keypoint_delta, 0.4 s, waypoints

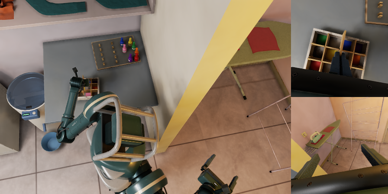R 387 949 123, 65 33 68, 71 5 -71, 110. L -330 1344 704, -5 90 43, 99 0 10, 3. Base. Camera 1433, 6 91 42, 100 -6 0

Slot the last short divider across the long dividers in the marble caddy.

R500500500 L501510499495500500504500501 B500500500
